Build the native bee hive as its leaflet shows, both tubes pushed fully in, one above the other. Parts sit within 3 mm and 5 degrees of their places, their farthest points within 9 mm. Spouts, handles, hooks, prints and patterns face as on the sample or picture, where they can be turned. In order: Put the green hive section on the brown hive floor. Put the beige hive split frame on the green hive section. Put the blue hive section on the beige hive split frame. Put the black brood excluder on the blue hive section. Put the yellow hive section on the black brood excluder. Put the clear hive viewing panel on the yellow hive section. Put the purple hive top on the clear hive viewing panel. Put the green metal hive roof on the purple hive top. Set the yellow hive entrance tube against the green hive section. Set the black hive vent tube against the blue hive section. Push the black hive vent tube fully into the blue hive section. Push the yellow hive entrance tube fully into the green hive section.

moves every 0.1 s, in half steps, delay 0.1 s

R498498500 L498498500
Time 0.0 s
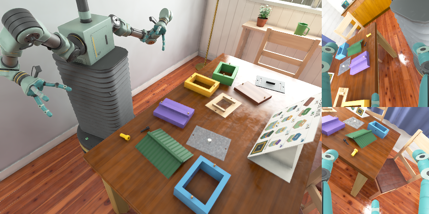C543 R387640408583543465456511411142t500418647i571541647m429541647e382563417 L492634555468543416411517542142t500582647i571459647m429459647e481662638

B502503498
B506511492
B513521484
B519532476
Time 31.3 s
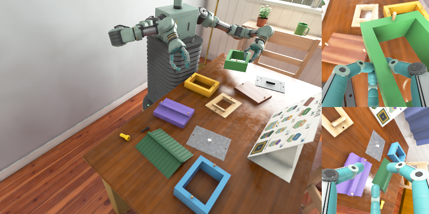C543 R533634470540565435446459426050t500467646i528517646m472517646e441609502 L656664551451567444413467537017t500526646i509493642m494490642e660651644

B515452529
B512464523
B507478514
B503490507
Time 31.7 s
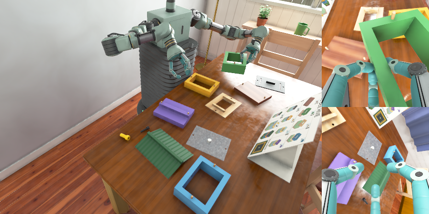C543 R533634457545565438452459423050t500467646i528517646m472517646e440609482 L651664546455567441411468531017t500526647i509493641m493490642e648651641

B502488507
B504475515
R493502495500500500500 B506459525
B508447531
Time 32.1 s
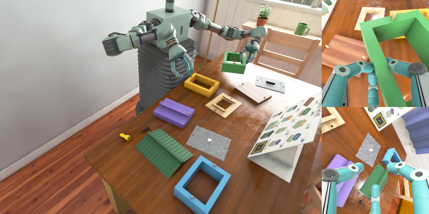C543 R535632454547564439455458421050t500467646i528517646m472517646e439609472 L649665547457566438410467527017t500526647i509493642m493490642e640651639

B509441533
B509442533
B508449531
B506460525
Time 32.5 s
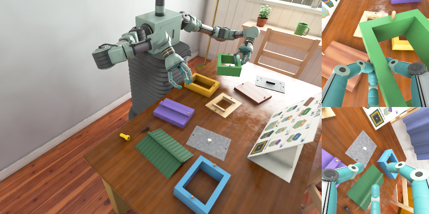C543 R533634434553565445463459416050t500467646i528517646m472517646e437609447 L636664539464567435407468518017t500526647i509493641m493490642e622651632

R506492511 B504474516
hold
hold
hold
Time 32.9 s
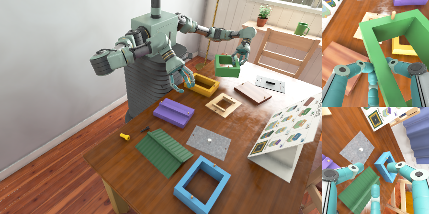C543 R534633432554564446465458416050t500467646i528517646m472517646e438609440 L635664539465567434407467516017t500526647i509493641m493490642e616651630

hold
hold
hold
hold
